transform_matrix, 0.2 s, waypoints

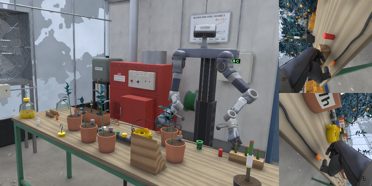R 501 -122 36, 1 -54 -84, 100 1 0, 8, tips 17 30 105, 18 64 106, 6 44 73, -10 40 65, -21 39 59. L 502 481 36, 1 57 -82, -100 1 0, 8, tips 18 -30 105, 18 -63 106, 6 -44 73, -10 -40 65, -21 -39 59. Base. Camera 1935 826 624, -77 -61 -18, -63 78 3
right matrix: -0.006 1.000 0.008 0.501 0.841 0.009 -0.541 -0.122 -0.541 0.004 -0.841 0.036; gripper: 0.008; thumb: 0.017 0.030 0.105; index: 0.018 0.064 0.106; middle: 0.006 0.044 0.073; ring: -0.010 0.040 0.065; little: -0.021 0.039 0.059
left matrix: -0.009 -1.000 0.005 0.502 -0.821 0.010 0.572 0.481 -0.572 0.001 -0.821 0.036; gripper: 0.008; thumb: 0.018 -0.030 0.105; index: 0.018 -0.063 0.106; middle: 0.006 -0.044 0.073; ring: -0.010 -0.040 0.065; little: -0.021 -0.039 0.059
base: 0.000 0.000 0.000

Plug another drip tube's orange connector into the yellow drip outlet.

right matrix: -0.006 1.000 0.008 0.502 0.841 0.009 -0.541 -0.121 -0.541 0.004 -0.841 0.019; gripper: 0.004; thumb: 0.018 0.032 0.105; index: 0.018 0.061 0.106
left matrix: -0.020 -1.000 0.013 0.502 -0.792 0.024 0.611 0.480 -0.611 0.002 -0.792 0.018; gripper: 0.002; thumb: 0.018 -0.033 0.104; index: 0.019 -0.060 0.105; middle: 0.006 -0.043 0.074
